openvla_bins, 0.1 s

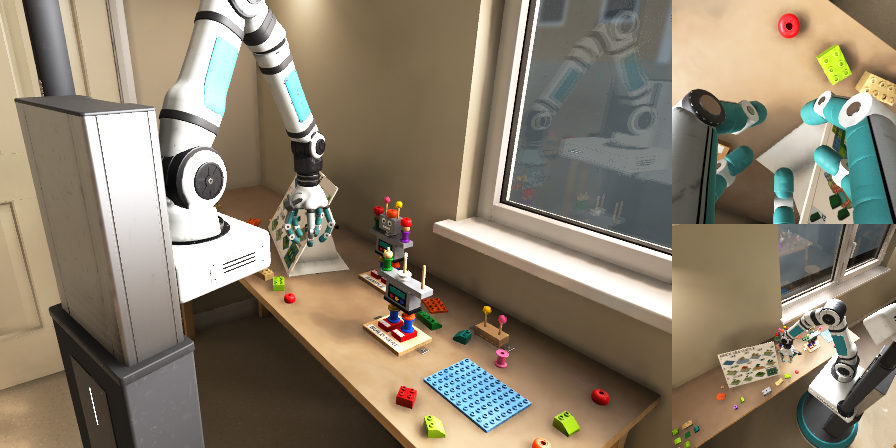R -75 34 1223, -2 93 37, -17 -36 92, 56, tips 0 -36 146, 34 -11 146, 21 29 146, -21 29 146, -34 -11 146. Base. Camera 619, 1 -94 -35

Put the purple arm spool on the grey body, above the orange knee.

113 131 144 127 124 126 90 128 128 128 128 128 128 128 128 128 128 128 128 128 128 128 128 128 128
